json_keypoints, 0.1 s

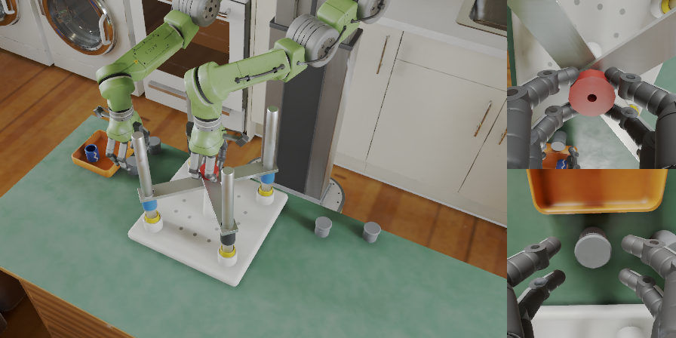R 522 -276 65, 0 0 -100, -100 0 0, 55, tips 18 -35 146, 18 36 146, -18 36 146, -18 -36 147. L 565 -3 188, 0 -1 -100, 99 16 0, 21, tips 19 19 146, 18 -19 145, -18 -18 146, -18 19 146. Base. Camera 1264 419 1081, -62 -27 -74, -44 90 4
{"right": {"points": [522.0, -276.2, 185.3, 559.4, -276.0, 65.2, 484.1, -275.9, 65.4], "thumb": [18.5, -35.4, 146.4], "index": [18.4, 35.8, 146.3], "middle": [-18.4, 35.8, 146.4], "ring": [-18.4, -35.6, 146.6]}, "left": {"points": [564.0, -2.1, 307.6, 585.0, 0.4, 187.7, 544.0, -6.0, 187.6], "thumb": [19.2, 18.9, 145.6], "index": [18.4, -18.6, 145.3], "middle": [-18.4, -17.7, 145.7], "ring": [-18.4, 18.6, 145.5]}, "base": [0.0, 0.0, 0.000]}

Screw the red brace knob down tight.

{"right": {"points": [521.7, -276.1, 185.5, 559.3, -276.0, 65.4, 483.6, -275.8, 65.6], "thumb": [18.5, -35.6, 146.4], "index": [18.4, 36.1, 146.3], "middle": [-18.4, 36.4, 146.4], "ring": [-18.4, -35.4, 146.6]}, "left": {"points": [563.8, -1.0, 307.9, 577.4, -1.7, 187.9, 550.7, -1.5, 187.8], "thumb": [18.5, 8.1, 141.5], "index": [18.4, -2.4, 139.4], "middle": [-18.4, -0.5, 138.6], "ring": [-18.4, 1.4, 139.0]}, "base": [-0.1, 0.1, 0.000]}
